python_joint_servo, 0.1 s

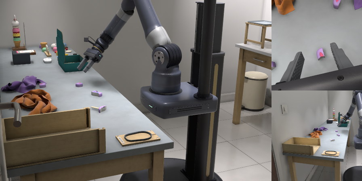R joints 65 40 96 61 54 59, 395 -340 845, 69 19 -70, 26 -97 -1, 56. Torso joints 407. Base. Camera 803 1480 1321, -35 -89 -31, -93 36 1
arm.servo_j([1.131, 0.691, 1.676, 1.057, 0.950, 1.024])
arm.gripper.move(0.056)
torso.move(0.407)
base.move(0.000, 0.000, 0.000)

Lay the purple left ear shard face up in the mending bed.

arm.servo_j([1.109, 0.729, 1.675, 1.091, 0.919, 0.993])
arm.gripper.move(0.036)
